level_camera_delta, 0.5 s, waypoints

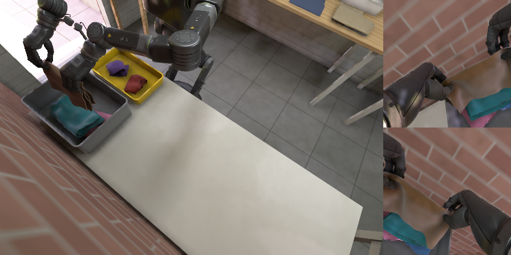R -539 605 544, -8 93 -35, -52 -34 -78, 5, tips 13 40 123, 25 58 126, 4 62 126, -12 55 122, -28 54 110. L -407 606 448, -31 93 -19, 59 34 73, 2, tips 21 -41 123, 16 -61 126, 3 -56 124, -12 -51 120, -27 -54 109. Base. Camera 892, 6 90 42, 100 -7 0

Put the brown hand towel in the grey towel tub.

R461522459486501510495t506531485i496481492m501486494r501493497l500500500 L460522459488500510498t499471484i504523491m502508496r500500500l500500500 B500500500
